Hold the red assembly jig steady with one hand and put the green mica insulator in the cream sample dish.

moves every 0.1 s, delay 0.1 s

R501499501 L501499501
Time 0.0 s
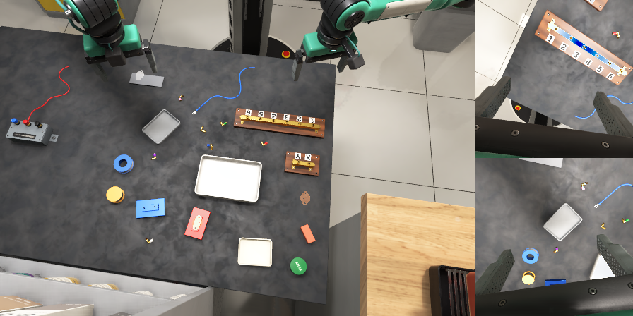C570 R430664364500600501598500521110e374596438 L548672369501600501402501478110e630634409

B502498495
B506493483
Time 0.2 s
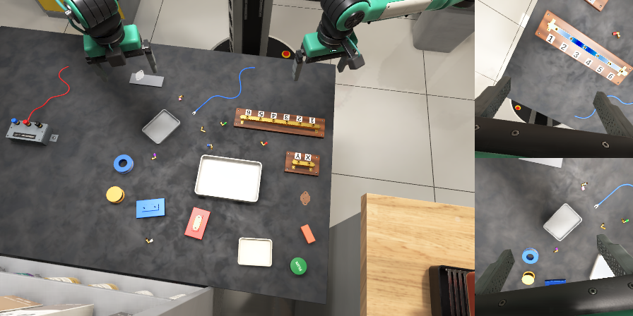C570 R430664364500600501598500521110e374596438 L548672369501600501402501478110e630634409

R499499501 B511485468
B516479454
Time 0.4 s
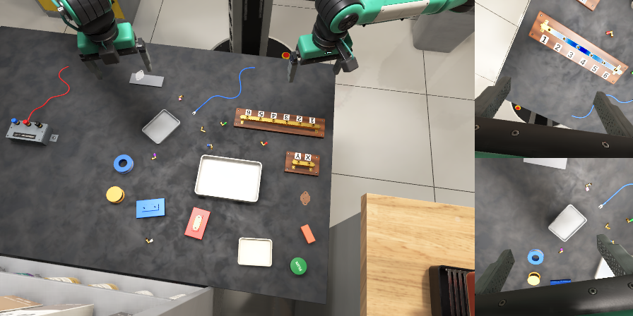C570 R424664365499600501598500518110e372596439 L543671366501600500402501482110e627634405

B520473441
B522470434
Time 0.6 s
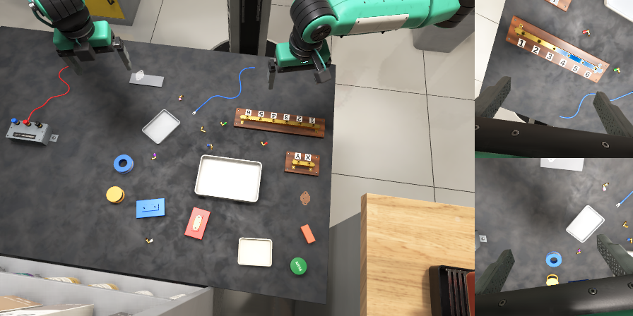C570 R409664368500600501599500510110e364596445 L528672359501600501401501489110e617634393

B523468431
B522470433
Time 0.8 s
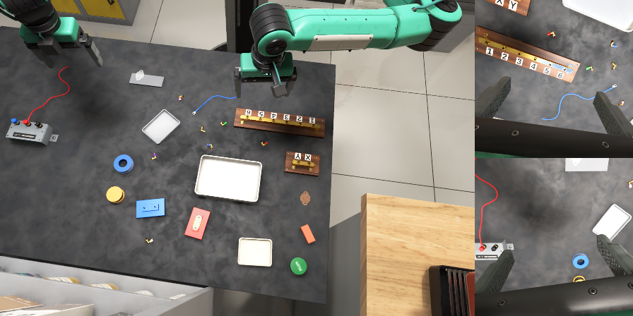C570 R386665375500600501600500497110e349596460 L502672351501600501400501502110e591634371

B521472437
B518477447
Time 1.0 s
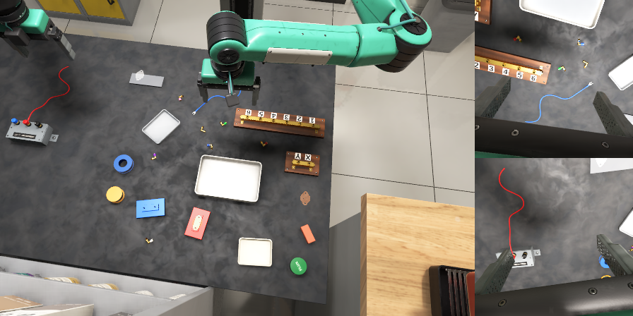C570 R369664382500600501599500487110e341596471 L482672348501600500401501512110e573634358

B513483461
B508490477
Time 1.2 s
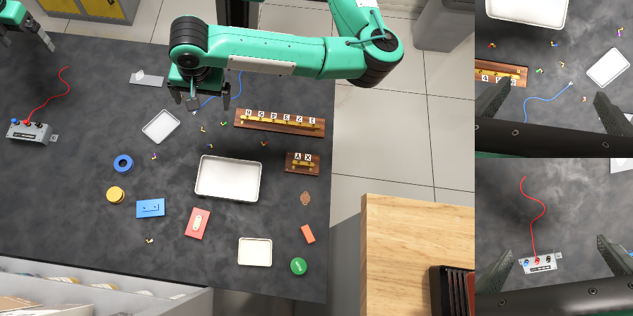C570 R360665387501600501598499482110e338596475 L472672346502600500401501517110e566634354

hold
hold
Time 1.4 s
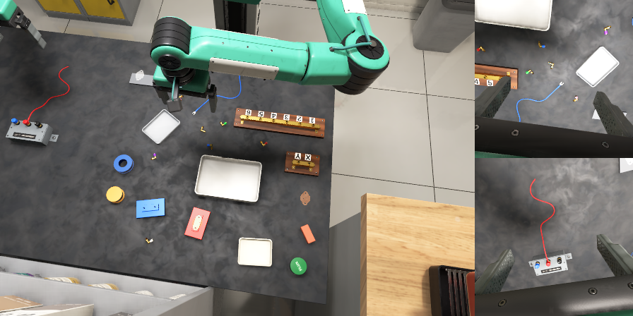C570 R356664389501600501598500480110e335596479 L466672346502600500402501520110e559634350

hold
hold
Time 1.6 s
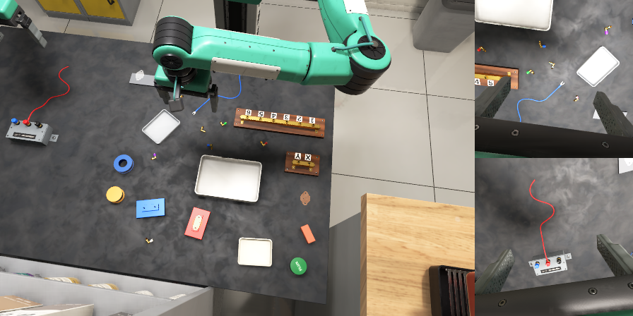C570 R357664389500600501598500480110e335596479 L468671346501600500402501519110e558634349

L498500501
hold
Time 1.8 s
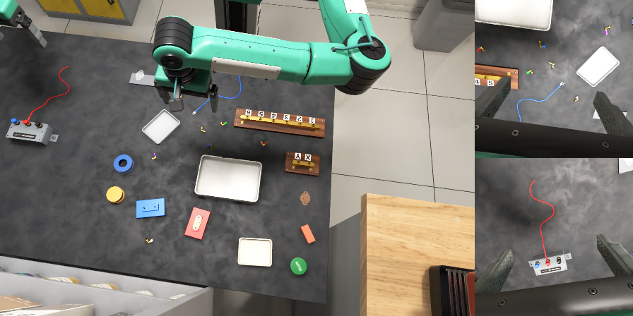C570 R357664389500600501598500480110e335596479 L467672346501600500402501520110e558634349

hold
hold
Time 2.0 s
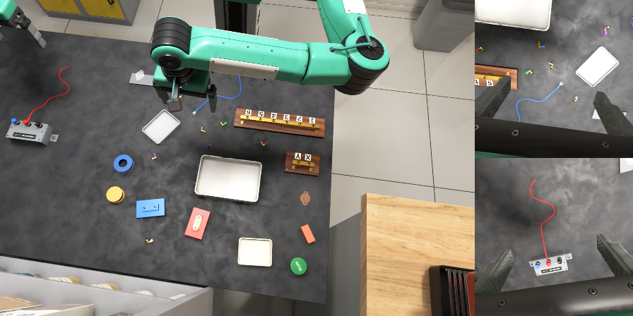C570 R356664389500600501598500480110e335596479 L467672346501600500402501520110e558634349

hold
hold
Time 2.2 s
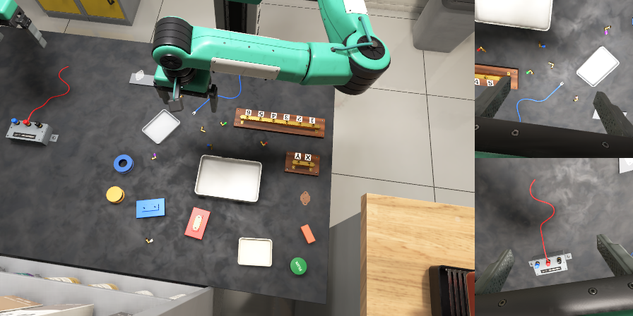C570 R357664389500600501598500480110e335596479 L467672346501600500402501520110e558634349

hold
R500499501500501500500
R498500501499503499500
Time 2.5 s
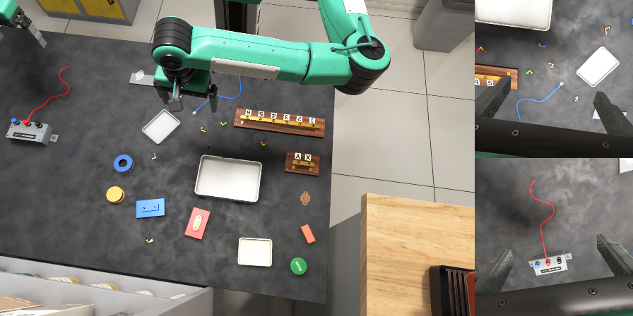C570 R357664389500600501598500480110e335596479 L467672346501600500402501520110e558634349

R496501502498506497500
R494502502497509496500e497509508
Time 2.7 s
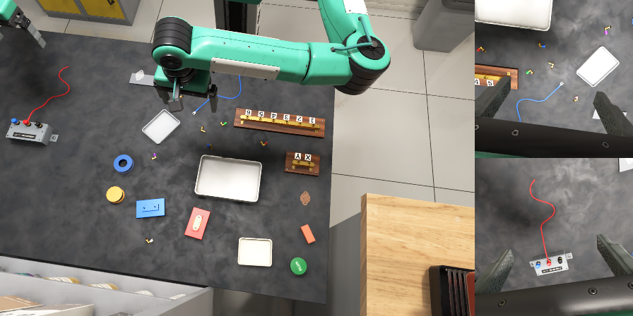C570 R356664389501600500598499478110e335597480 L467672346501600500402501520110e558634349

R492504502497512495500e496511509
R491505502496514493500e495516510
